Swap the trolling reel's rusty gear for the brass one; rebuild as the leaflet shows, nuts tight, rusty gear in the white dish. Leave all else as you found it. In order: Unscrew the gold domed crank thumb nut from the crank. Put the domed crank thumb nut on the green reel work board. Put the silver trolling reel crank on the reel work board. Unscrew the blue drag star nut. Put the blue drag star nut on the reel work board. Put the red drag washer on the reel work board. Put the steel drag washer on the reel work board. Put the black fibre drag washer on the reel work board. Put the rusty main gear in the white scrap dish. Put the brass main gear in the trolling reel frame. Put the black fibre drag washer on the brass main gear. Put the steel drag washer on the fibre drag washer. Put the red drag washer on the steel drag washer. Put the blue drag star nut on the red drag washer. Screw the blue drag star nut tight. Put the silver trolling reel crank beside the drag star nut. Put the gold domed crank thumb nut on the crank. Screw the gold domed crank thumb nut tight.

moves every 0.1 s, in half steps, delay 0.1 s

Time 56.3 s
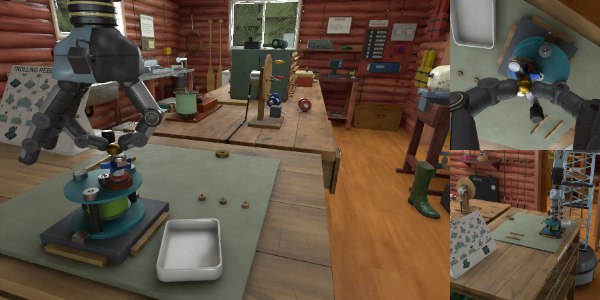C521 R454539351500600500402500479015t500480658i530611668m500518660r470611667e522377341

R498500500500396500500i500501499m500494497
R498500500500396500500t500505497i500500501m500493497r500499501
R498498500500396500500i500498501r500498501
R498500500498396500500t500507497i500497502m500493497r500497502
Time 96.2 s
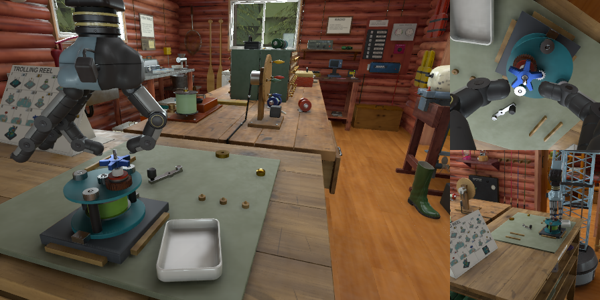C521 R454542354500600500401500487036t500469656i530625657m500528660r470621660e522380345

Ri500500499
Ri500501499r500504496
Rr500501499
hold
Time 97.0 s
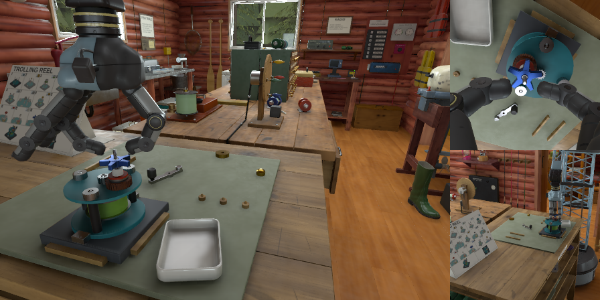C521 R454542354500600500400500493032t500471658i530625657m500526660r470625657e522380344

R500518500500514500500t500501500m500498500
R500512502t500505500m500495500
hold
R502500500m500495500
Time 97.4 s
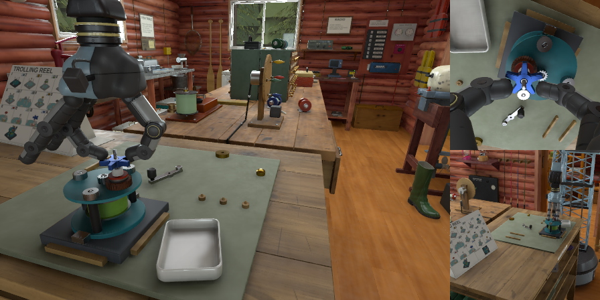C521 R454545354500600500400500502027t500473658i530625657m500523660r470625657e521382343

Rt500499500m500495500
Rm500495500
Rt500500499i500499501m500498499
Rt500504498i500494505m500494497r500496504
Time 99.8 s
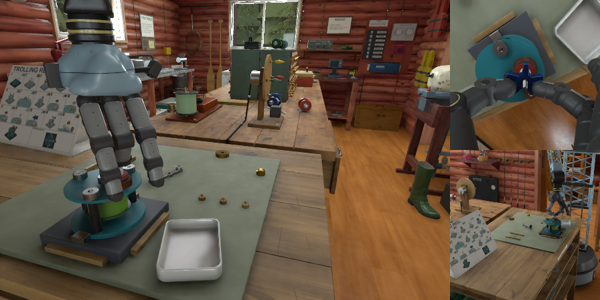C521 R453544351501600500565500424020t500476658i530594677m500520661r470595677e529390369

hold
R500492500t500506497i500498501m500489495r500498501
R500482500t500504498i500498500m500491496
R500466500i500499500r500499500
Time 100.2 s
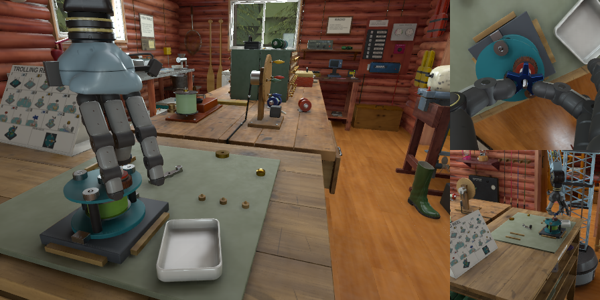C521 R453543351501600500565500424020t500476658i530593677m500520661r470594677e529390369

R499456504500502500500i500501499
R494460515498516500500r500501499
R488472529498532500500t500505497m500491495
R484490542498546500500i500501500
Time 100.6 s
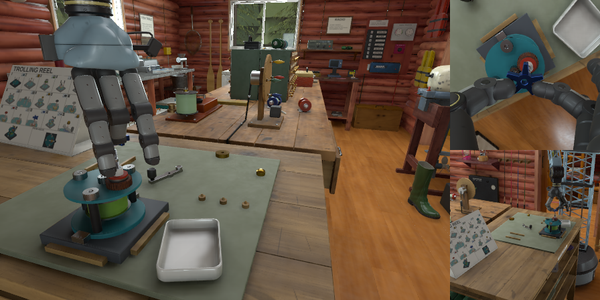C521 R452535353500600500558499419020t500476658i530593676m500519661r470593677e531384370

R481500550498554500500t500506497m500489495r500501500
R480506554498558500500t500507496m500488494
R478506555498558500500t500508496m500486493
R478506554498558500500t500509495m500485492
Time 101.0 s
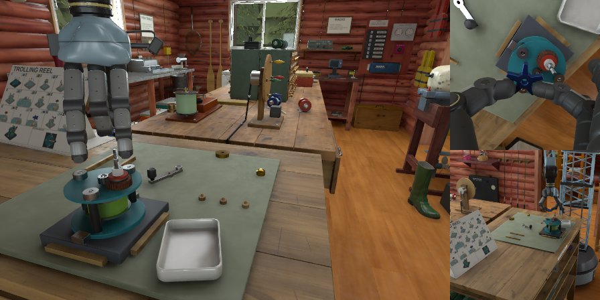C521 R448535363501600498522498403020t500476658i530594676m500519661r470595676e531386371

R480504554498558500500t500510494m500483491
R480506554498558502500
R480506554498558502500t500511494
R480506554498558502500
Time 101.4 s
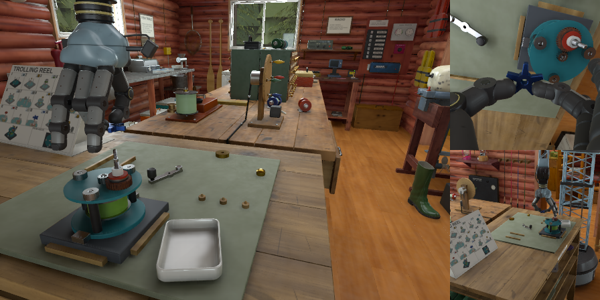C521 R444536373500600496485496401020t500476658i530594676m500519661r470595676e531391373

R478506554498558502500
R480512554500558502500
R479520552500556502500
R481542550500554502500
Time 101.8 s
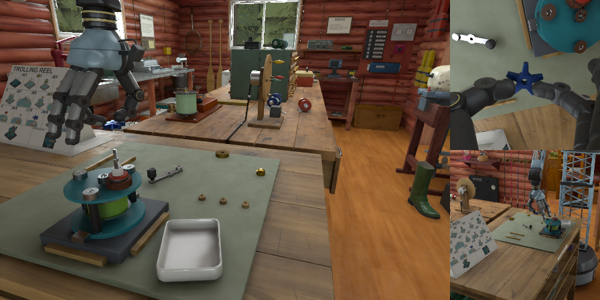C521 R439538386497600495440494420020t500476658i530594676m500519661r470595676e530397374

R481566546499550504500
R487590535500536502500
R494602517500520502500
R499608504
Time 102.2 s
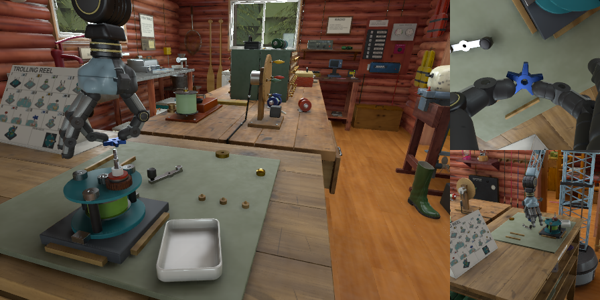C521 R435553395495600495418493443020t500476658i530594676m500519661r470595676e529413373

R500600500
R500580500
R500556500
R500536498t500509495m500485493
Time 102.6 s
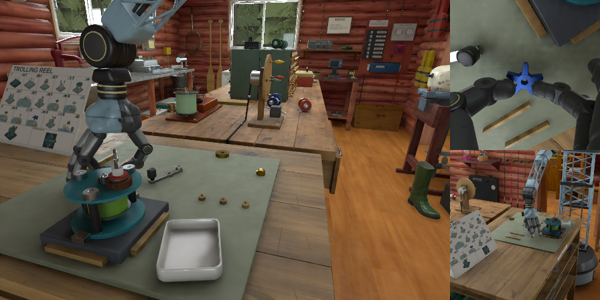C521 R435572395494600495417493444020t500476658i530594676m500519661r470595676e529436369

R500524498t500506497i500499500m500490496r500499500
Rm500491496
hold
Rt500507496i500501500m500489494
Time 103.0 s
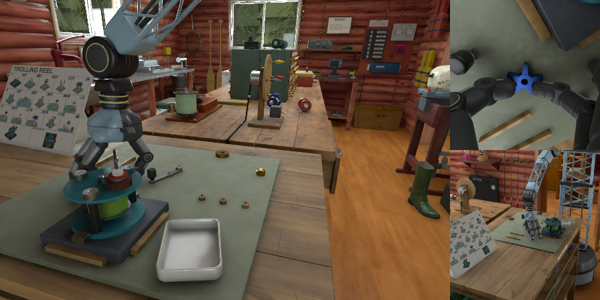C521 R435576395493600495418492444020t500476658i530594676m500519661r470594676e530442367

R500502500t500508496m500487494
R502502500500502498500t500506497m500490495r500500501
Rt500502499m500496498r500500501
Rt500499500m500501500r500499500
Rr500501499
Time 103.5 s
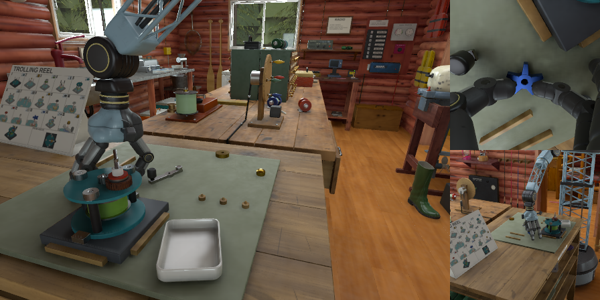C521 R435576395494600495417492445020t500476658i530595676m500519661r470595676e530442368

Rt500498500m500501500
Rt500498500m500502500r500499500
Rt500496500m500504500
Rt500494500i500506497m500508500r500506497
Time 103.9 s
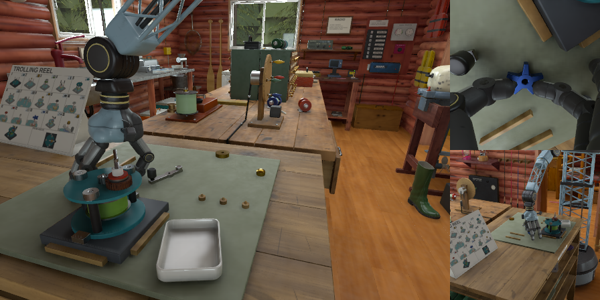C521 R435576395494600495417492445023t500474658i530595676m500521661r470596676e530442368

Rt500496500i500520488m500506499r500520489
Rt500499500i500520488r500519489
Ri500520487m500501499r500520486
Ri500513490r500513490
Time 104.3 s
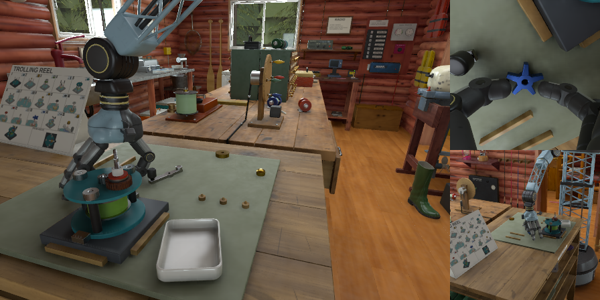C521 R435577395494600495417492445034t500470658i530613666m500527660r470613666e530443367

R500498500i500508493
R500488500i500503497
R500474500t500502500m500498500r500502498
R500454500m500498499r500500499
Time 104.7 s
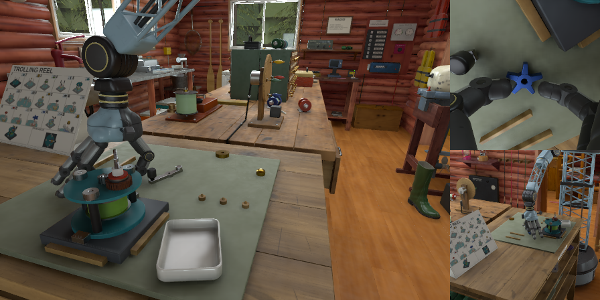C521 R435575395494600496417493445033t500471658i530619662m500527660r470624658e530442367

R500440500t500503499i500502498m500494498r500496503
R498416500t500500499i500505496m500499500r500501500e500408526
R502400498500502500500t500502499i500503497m500496499r500499501e500392526
R505392497500512500500t500500501i500505496m500502501r500502498
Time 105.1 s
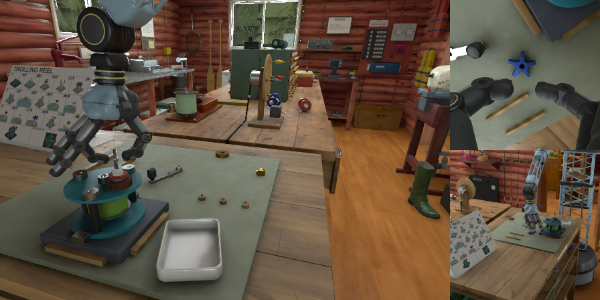C521 R435564395494600496417493445027t500473657i530619662m500523659r470622659e529426371

R506396487500526498500i500505496
R507418477498544498500
R510442471498558498500i500503497
R514466470500566498500
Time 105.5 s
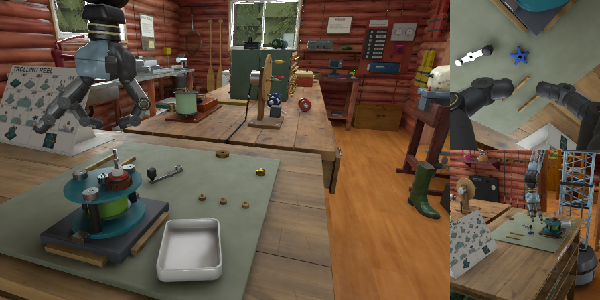C521 R436541392493600497406493466029t500473658i530624657m500525660r470624657e529402372

R514478470500568498500
R513488465498568498500
R513494467498566498500
R512496469500566498500
